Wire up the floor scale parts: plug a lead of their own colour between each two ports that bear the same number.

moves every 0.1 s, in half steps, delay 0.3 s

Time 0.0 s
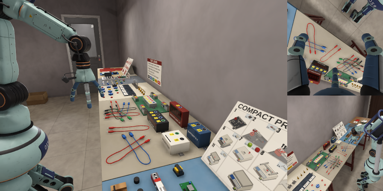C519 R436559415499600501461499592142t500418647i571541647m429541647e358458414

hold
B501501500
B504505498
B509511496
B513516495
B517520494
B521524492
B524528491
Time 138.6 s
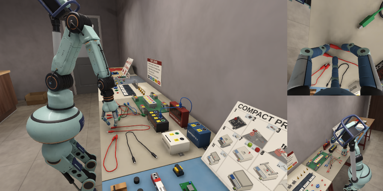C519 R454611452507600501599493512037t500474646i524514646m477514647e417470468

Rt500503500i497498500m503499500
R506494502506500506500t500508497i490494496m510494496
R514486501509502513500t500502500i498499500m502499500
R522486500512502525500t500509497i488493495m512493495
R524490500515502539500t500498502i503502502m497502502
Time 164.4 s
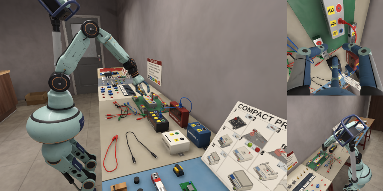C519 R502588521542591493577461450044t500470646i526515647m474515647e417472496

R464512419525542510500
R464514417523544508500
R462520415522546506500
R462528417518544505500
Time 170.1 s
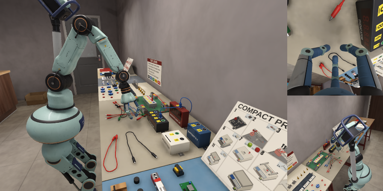C519 R484603458522596480570471435031t500476646i520512646m480512647e421472477

Rt500483505i515509505m485508504
Rt500465505i532519505m468519504
Rt500455501i542524500m457525500
Rt500461496i536521495m464521495
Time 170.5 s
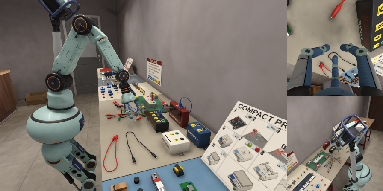C519 R484603458521596480570471435041t500471648i525514648m475514648e421472477

Rt500475495
hold
hold
hold
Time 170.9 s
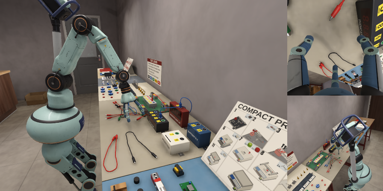C519 R484603458521596480570471435140t500422648i568539648m433539648e421472477

hold
R502486504498492500500t500513499i490494500m511494500
R505476508496482500500t500512500
R505476512494468504500t500510499i491494499m510494500
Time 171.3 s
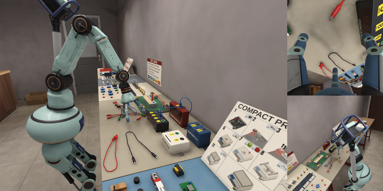C519 R484603458521596480570471435142t500418647i571541647m429541646e421472477

R505484514489456509500t500507500i491495500m510494500
R507488515489452511500t500506500i490494500m510494500
R507490513489452511500t500505500i490494500m510494500
R505490510491452511500t500506500i490494500m510494500
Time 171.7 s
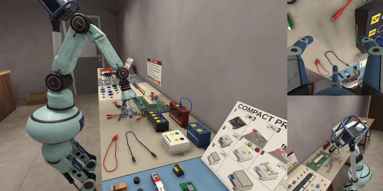C519 R485598461523595481586471459114t500433647i557533647m445532647e418470478

R505492512491450511500t500507500i490494500m510494500
R505494512491450511500t500508500i490494500m510494499
R505496512491452513500t500509500i490494497m510494495
R507496513491452513500t500509500i490494492m510494491
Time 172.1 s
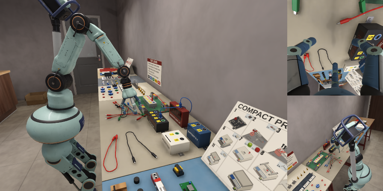C519 R486597463522596482597476491093t500440647i546526647m456526647e417470479

R507496513491450511500t500509500i489494488m511493488
R505496510493450512500t500510497i490494489m510494491
R505496510493450512500t500512492i490495494m509495495
R505498510493450512500t500512489i491495497m508496498
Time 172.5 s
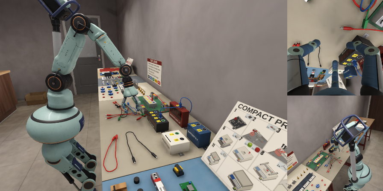C519 R487596466519597483595486529064t500451647i532518639m469518638e418470480

R505498512495450512500t500512489i494497499
R505498510495450512500t500510493
R505498510495450510500t500508497
R505500510497450510500t500506499i499499500
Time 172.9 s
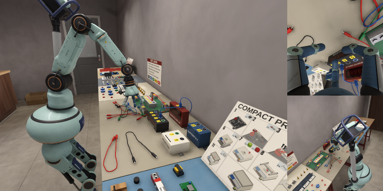C519 R489595469516598486575497566036t500469634i521512633m480512633e418471480

R505500510497450510500t500505500
R505500510497450510500t500498500i492495496m508495496
R505502512497450510500t500501500i499500500m500499500
R505502512497450510500i501501501m498501501
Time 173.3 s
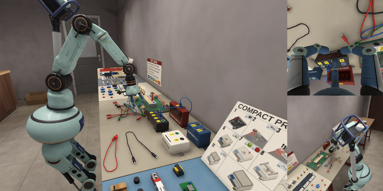C519 R490595471514598489548503588030t500476633i520512633m480512632e420471480

R505502512499450510500
R505504510499450508500
R507506511501450508500t500501500
R507508513501450508500
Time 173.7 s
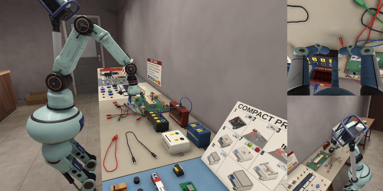C519 R490595474510599493512506599029t500476633i519511633m481511632e422473480

R507510513502450506500
R505514514503448508500
R505520512503452508500
R505530510501468508500
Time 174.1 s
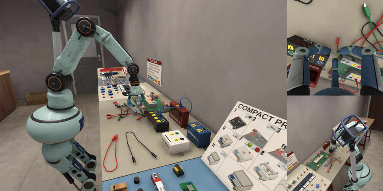C519 R492597477506600497473505596029t500477633i519511633m480511633e425475480

R503534508502484506500
R504522504502494504500
hold
hold
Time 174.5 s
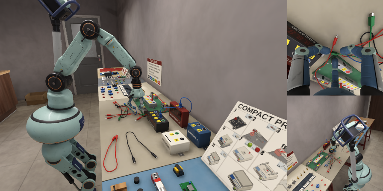C519 R493603479501600500449501586029t500477633i519511633m480511633e430479481

hold
hold
R500526500500492500500
R500550500500482500500
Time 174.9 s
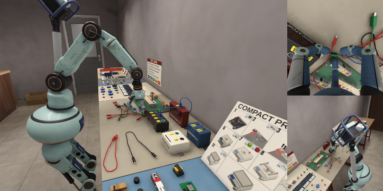C519 R493604480500600500449500586029t500477633i519511633m480511633e431480481

R500560502500480500500
R500556502500482500500
R498546500
R498532500500496498500
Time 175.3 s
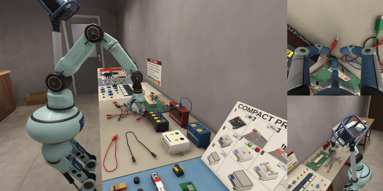C519 R493612480500600500440500580029t500477633i519511633m480511633e436484481

R500520500
R500514500
hold
R500502500
